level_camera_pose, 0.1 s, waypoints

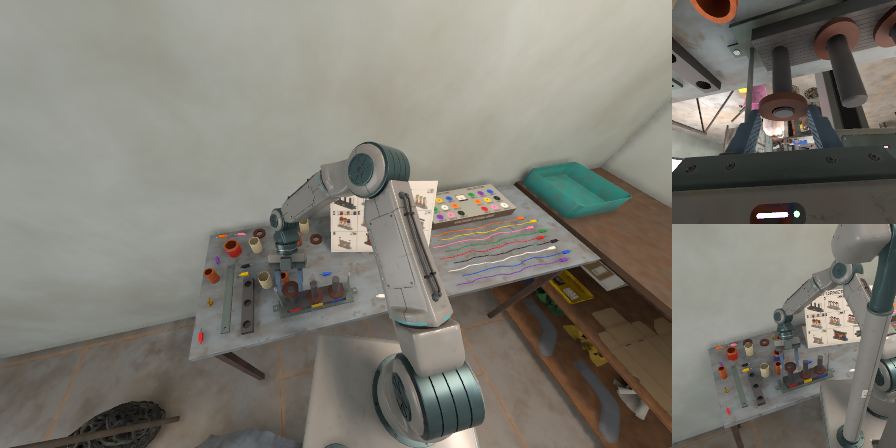R -147 675 321, 3 79 -61, 100 0 5, 54. Base. Head 6 49. Camera 810, 0 75 66, 100 0 0
R463669330503579439600500505054 B500500500 E500500

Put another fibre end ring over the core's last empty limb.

R463684330503580440600500505047 E501500
